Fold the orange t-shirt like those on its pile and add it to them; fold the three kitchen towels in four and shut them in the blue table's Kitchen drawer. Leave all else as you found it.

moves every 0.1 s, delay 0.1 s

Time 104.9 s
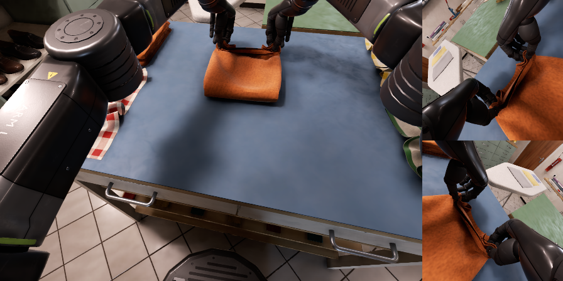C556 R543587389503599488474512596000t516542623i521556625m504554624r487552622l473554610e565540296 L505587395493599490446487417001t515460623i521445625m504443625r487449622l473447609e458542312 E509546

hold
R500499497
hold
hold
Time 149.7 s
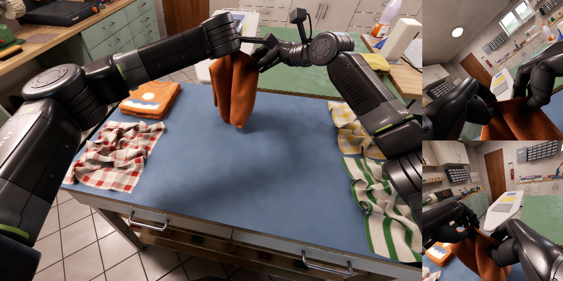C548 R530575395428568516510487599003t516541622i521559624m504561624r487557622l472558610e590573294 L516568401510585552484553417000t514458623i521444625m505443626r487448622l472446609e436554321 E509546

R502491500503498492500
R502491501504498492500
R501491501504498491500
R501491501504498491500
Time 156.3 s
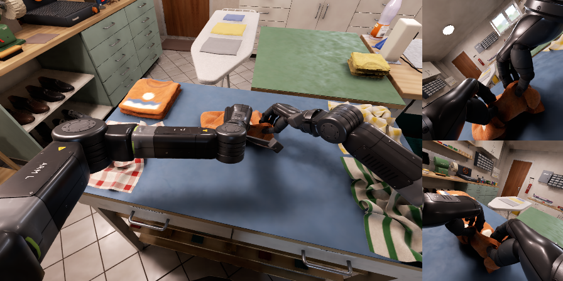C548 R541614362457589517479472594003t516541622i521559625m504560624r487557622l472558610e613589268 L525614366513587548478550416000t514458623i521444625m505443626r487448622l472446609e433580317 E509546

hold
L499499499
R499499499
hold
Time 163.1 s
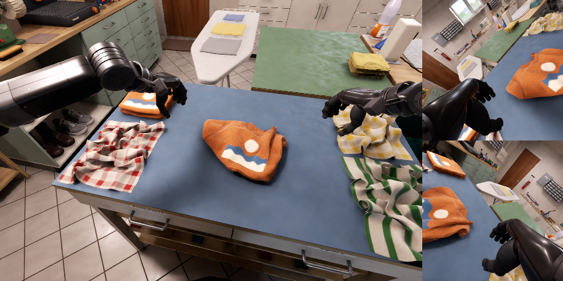C548 R583594350497599513473486595049t514515624i521579626m504579625r487579622l472582609e628570255 L471594368508599511445514418049t514485624i521421625m504421626r488420622l472418610e388558300 E509546

hold
L500500499
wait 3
R491503510498502500500i500499500m500499500r500499500l500499500 L513505509499501501500t501500500i500501500m500501500r500501500l500501500
R482507521495504499500t501501500m501500500r500498500l500498500 L527511520498502502500t501498500i500502500m500502500r500502500
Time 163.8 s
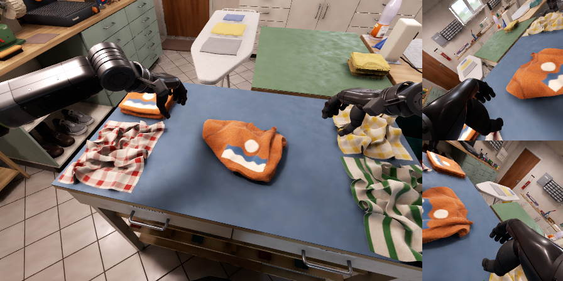C548 R582595351497599513473487596049t514515624i521579626m504579625r487579622l472582609e628570256 L473595369508599511445513418049t515485624i521421625m504421626r488420622l472419610e389558301 E509546

R475511529493505499500t501505500i500497500m501499500 L536516527497502502500t501495500l500502500
R477511530493505498500t500502500m500498500r500498500l500498500 L534516528497502502500t500498500i500502500m500502500r500502500l500501500
R478511527494505498500t500503500m500499500 L532515524498502502500t500497500r500502500l500502500
R479509523494505498500t500507499i500496499m500497499r500498500l500498500 L530513521498502502500t500493499i500504500m500503499r500503500l500503500
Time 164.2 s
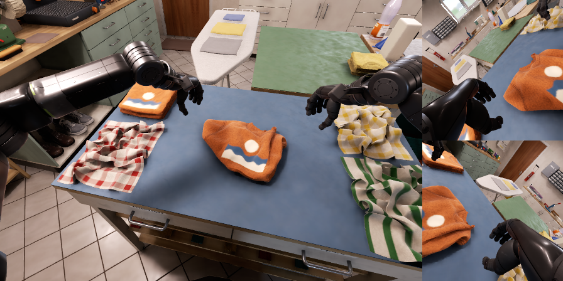C548 R573600362499600503480497598044t515518624i521576626m504577625r487577622l472579609e618572271 L486601378505600506442508419043t515482624i521423625m504424626r488423622l472420610e404561311 E509546

R480509521494505499500t500500501i500499500m500500501l500498500 L528513519498502502500t500499500i499500500m500501500
R481510520494504499500t500504500i500497500m500498500r500497500l500497500 L527513519498502502500t500496500i500503500m500502500r500502500l500503500e538501516
R483511519494504499500t500498500i500499500r500498500l500498500 L524513517498502502500t500502500i500501500l500501500
R484511517494505498500t500503500r500498500l500498500 L522512515498502502500t500498500r500502500l500502500
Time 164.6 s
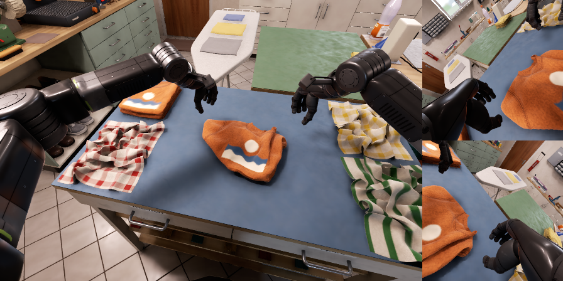C548 R566604370500600494485506599038t515522624i521573625m504575625r487574622l472576609e608572282 L497607386502600502439503421037t515478624i521426625m504426625r488425622l472424610e418562318 E509546

R486511515494505498500t500507499i500497500m500498500 L518513511498502502500t500501500i500501500m500502500
R486510512494505498500t500499500i500501500m500500501r500498500l500499500 L517513509498502502500t500498500m500501500
R488510510495504499500t500503499i500497500m500498500r500499500l500499500 L514512507t500493499i500504500m500502500
R488511508496502499500t500497500i500499500m500497500r500499500 L513512505499501501500t499500500i500501500m500501500r500501500
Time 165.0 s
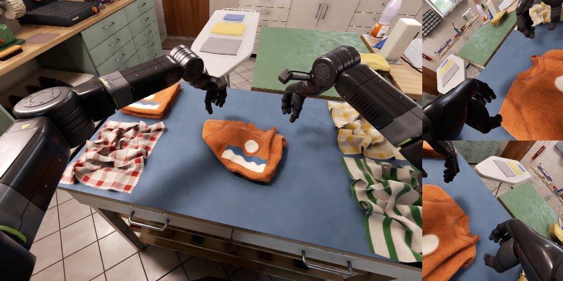C548 R561609375502599486492514599035t515523624i521572625m504574626r487573622l472575609e599572289 L503612390500600499437499422034t515476624i521428625m504427625r488427622l472425610e429564320 E509546

R490511508496502500500i500499500 L511512504498501501500
R489511508496502500500r500499500l500499500 L511512504498501502500t500504501
R491512507496502500500 L510512504498501502500
R491512506497502499500 L509512503499501502500l500501500
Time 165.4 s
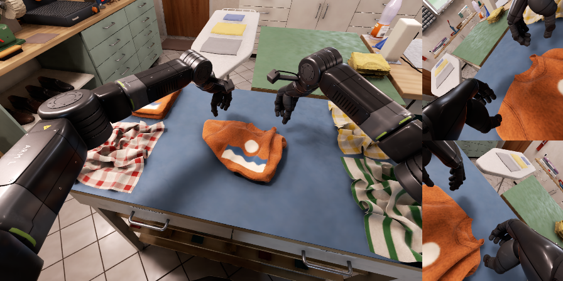C548 R557614378501598480495520598034t515522624i521571625m504571625r487572622l472574609e591572294 L508618392497600496436495423035t515478624i521428625m504428625r488428622l472425610e437566321 E509546

R492511505497502500500t500503500i500498500m500499500 L508511502499501501500i500501500
R492511504496502500500t500501500i500499500r500499500l500499500 L507510501499501501500
R494512503496502500500t500502500 L505511500498501502500
R496511502496502499500t500499500 L504511500498501502500
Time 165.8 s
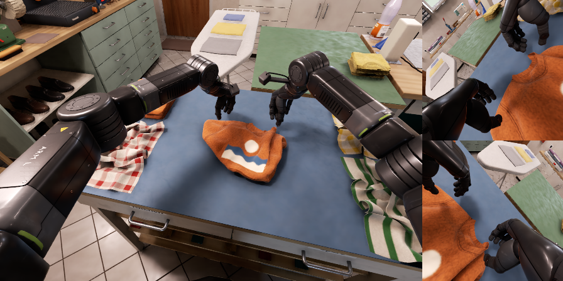C548 R554619380501597474497526597031t515524624i521570625m504570625r487571622l472573609e585572297 L510623393495600494435492424035t515478625i521429625m504428625r488428622l472426610e443568321 E509546

R498507501
hold
hold
L499499498
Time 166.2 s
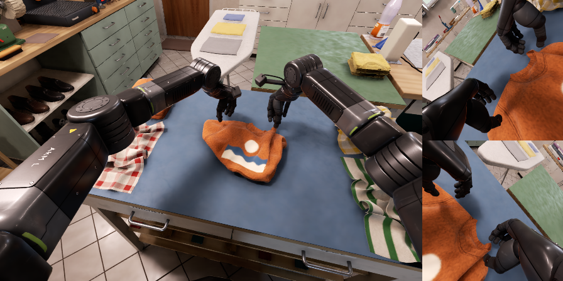C548 R553621381501596472498528596032t515523624i521570625m504570625r487571622l472573609e583572297 L511624393494600493435491425035t515478625i521429625m504428625r488428622l472426610e446568320 E509546

hold
R500502498 L500502499
R501508498 L500505501
R501513498 L501509501
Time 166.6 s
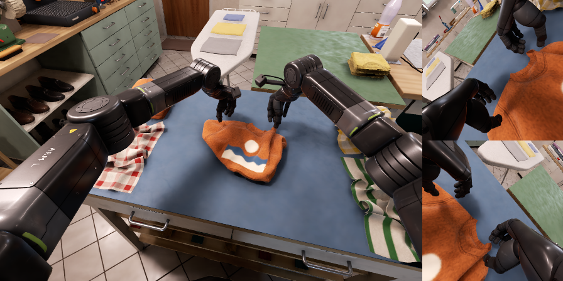C548 R554622381501596473498527596032t515523624i521570625m504570625r487571622l472573609e583573297 L511626394494600493435491425035t515478625i521429625m504428625r488428622l472426610e446569320 E509546

R501514498 L501509501
R500513498 L501509501
R501510498 L500507501
R501508498e500501500 L500506500
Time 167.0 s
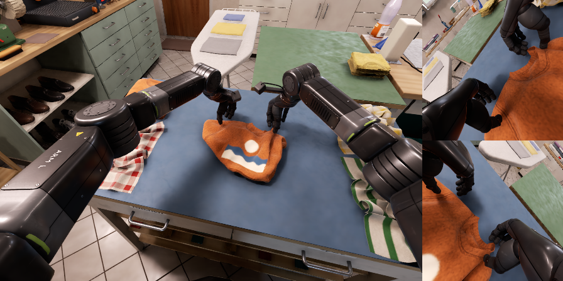C548 R554628380501596473498528596032t515523624i521570625m504570625r487571622l472573609e583576296 L512629394494600493435491425035t515478625i521429625m504428625r488428622l472426610e449571320 E509546

R501507498 L500504500
R501505498 L500503500
R500502499 L500502500
R499501499 Li500499500
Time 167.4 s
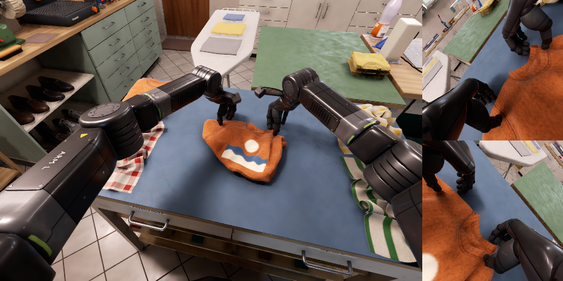C548 R555630380501596473499527596032t515523624i521570625m504570625r487571622l472573609e583576296 L512631395494600493435491425034t515478625i521430625m504429625r488428622l472426610e450571320 E509546

R499500499
Rr500497500l500496500 Lt500497499i500499500m500500501r500505500l501505500
Rt500504500i500498500m500498500r500494500l500494500 L499501498t500492499i500502500m500501500r500506500l501506500
Rt501509498i500496499m500497499r500495500 Lt501488498i500504500m500502500
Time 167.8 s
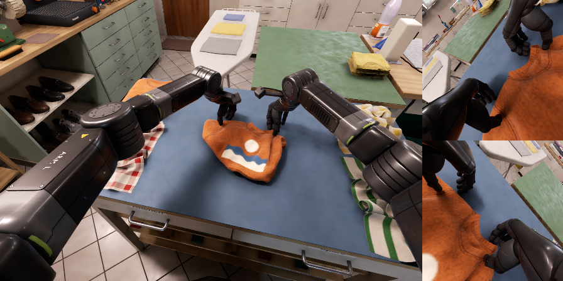C548 R554630380501596473498527596031t515524624i521570625m504570625r487568622l472570609e583576296 L512631395495600493435491425031t515475624i521430625m504429625r488432622l473430610e450571320 E509546

R500499498t501513498i500493499m500496499r500497500 L498501497500500500500t501487497i500506499m500503499
R499499497t501509498r500498500l501498500 L497500496t500493498m500504499r500502500l500502500
R499498496t500508498i500495499m500497499r500498500l501498500 L497500496t500493498i500505499m500504499r500503500l500503500
R499498496t500506499i499496500m500496500r500497500l500497500 L497499496m500503500
